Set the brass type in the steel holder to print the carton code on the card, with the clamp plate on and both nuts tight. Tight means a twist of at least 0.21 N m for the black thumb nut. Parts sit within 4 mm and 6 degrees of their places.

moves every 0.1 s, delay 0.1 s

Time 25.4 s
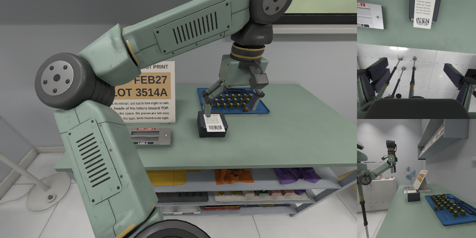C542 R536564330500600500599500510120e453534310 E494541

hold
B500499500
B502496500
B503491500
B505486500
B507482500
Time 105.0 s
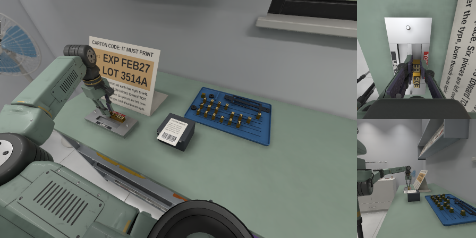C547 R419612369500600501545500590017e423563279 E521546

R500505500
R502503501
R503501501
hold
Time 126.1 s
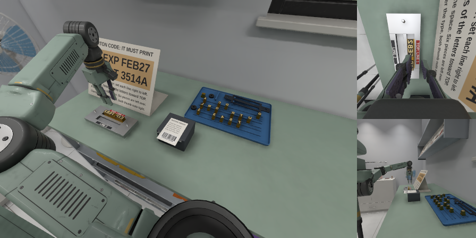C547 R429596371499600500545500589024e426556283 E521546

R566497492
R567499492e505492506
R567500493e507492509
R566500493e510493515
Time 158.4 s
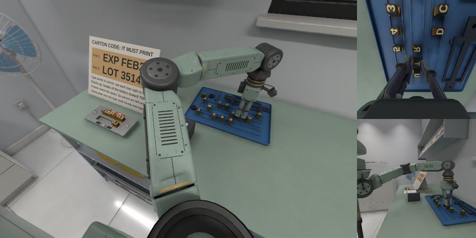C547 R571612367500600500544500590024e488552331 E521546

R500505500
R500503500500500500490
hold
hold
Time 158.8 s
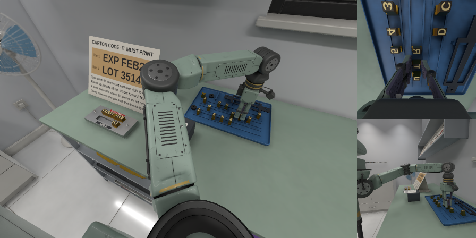C547 R571615367500600500544500590023e487553331 E521546

hold
hold
R500500500500500500494
R500498500
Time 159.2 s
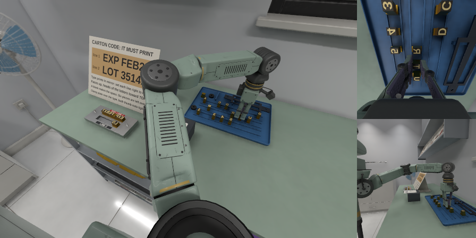C547 R571615367500600500544500590018e487553331 E521546

R500486500
R500472500
R500466500
R499468500
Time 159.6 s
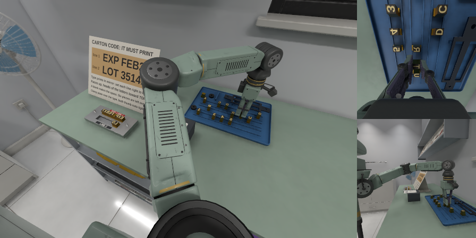C547 R571609367501600500544499590017e488551330 E521546

R493471500
R483474499
R468479498
R455484497
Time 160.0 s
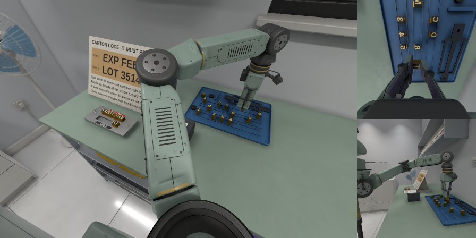C547 R568597366501600500544499590017e486545328 E521546

R445490497
R439494496
R437497496
R436499496499500501500
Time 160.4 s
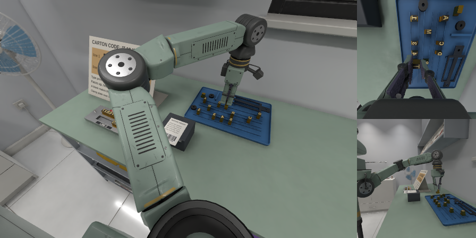C547 R547592365501600501544499590017e468544321 E521546

R437500496
R436501496
R436500496
R437500496
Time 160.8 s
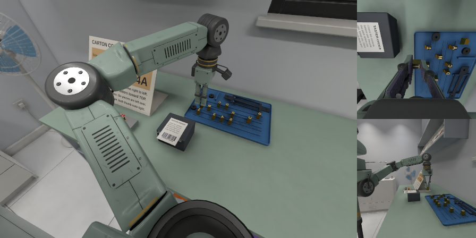C547 R520592363501600501544499590017e449546308 E521546

R437500496e469504466
R436501496
R438500496500501501500
R437500496
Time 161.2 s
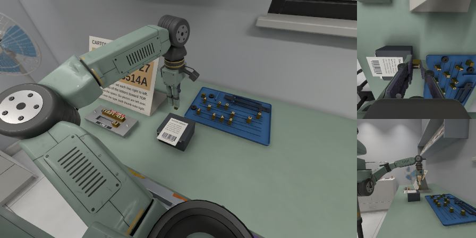C547 R494592362501600500544500590017e435549294 E521546

R437502496
R435504496
R437508496
R437512496e487509474
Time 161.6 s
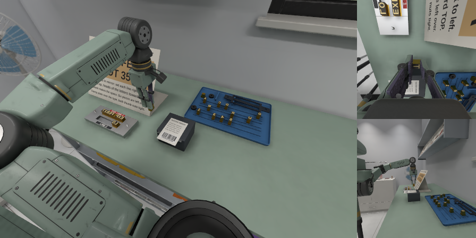C547 R467593360500600500545500589017e427553282 E521546

R436516496e491499474
R439517496e493498478
R444517496
R453517497
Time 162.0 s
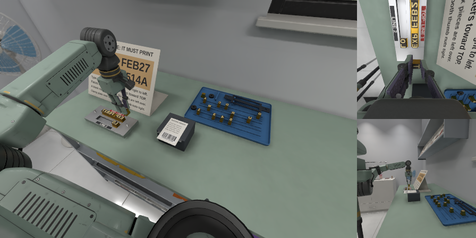C547 R441599358500600500545500589017e422555272 E521546

R467514498
R478510499
R489505500
R496502500500501500500
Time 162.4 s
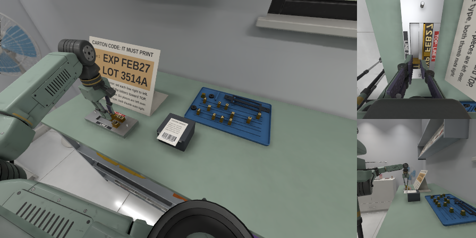C547 R426605357500600500545500589017e420558268 E521546

hold
R500500500500500500500
hold
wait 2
R501504500
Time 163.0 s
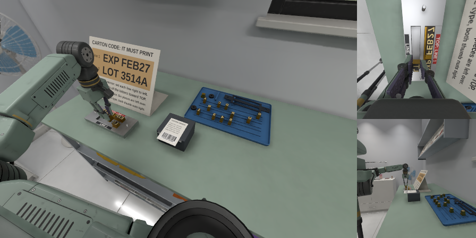C547 R424606357500600500545500589017e420559268 E521546

R501508499
R501511499500499500500
R501510499
R500508500
